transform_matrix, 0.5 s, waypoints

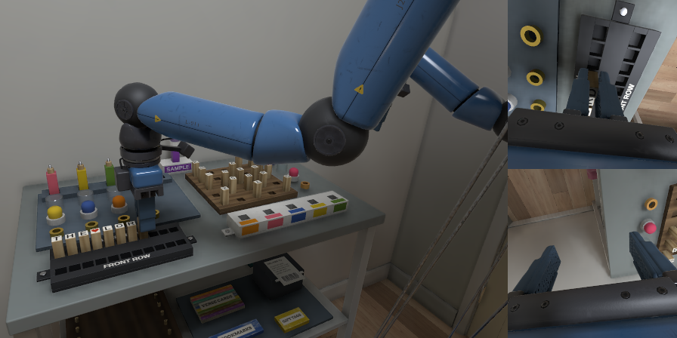R 455 -85 1028, 17 6 -98, -1 100 6, 94. L 404 513 902, 0 0 -100, -100 1 0, 14. Base. Camera -182 630 1255, 79 -47 -38, -49 -87 6
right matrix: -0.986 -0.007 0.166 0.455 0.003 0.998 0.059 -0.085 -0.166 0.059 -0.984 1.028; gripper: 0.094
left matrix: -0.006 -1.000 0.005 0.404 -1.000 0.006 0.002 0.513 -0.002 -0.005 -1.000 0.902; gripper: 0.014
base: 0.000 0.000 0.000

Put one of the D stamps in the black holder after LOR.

left matrix: -0.006 -1.000 0.005 0.404 -1.000 0.006 0.002 0.513 -0.003 -0.005 -1.000 0.894; gripper: 0.027
